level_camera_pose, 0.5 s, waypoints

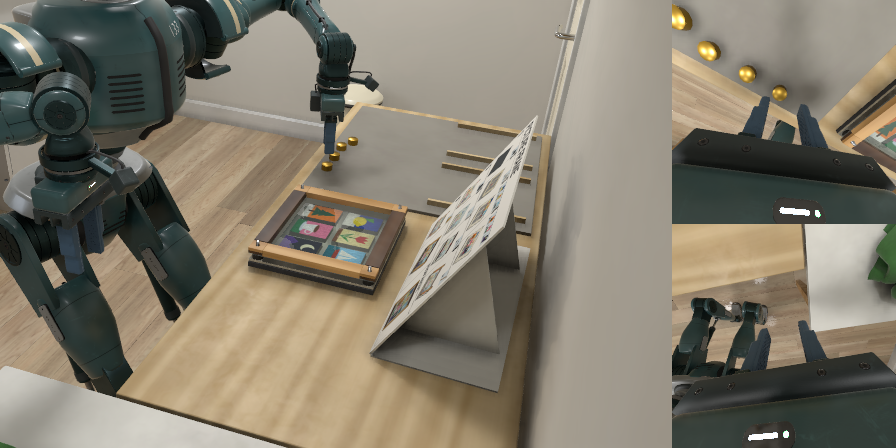R -292 529 787, 2 100 1, -25 2 -97, 40. L 29 630 1418, 0 100 0, 5 0 -100, 40. Base. Camera 1504, 4 51 86, 100 -7 0
R427632447502600501475502403040 L507658605500600500505500400040 B500500500

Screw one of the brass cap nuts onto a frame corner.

L507671606500600500507500400040
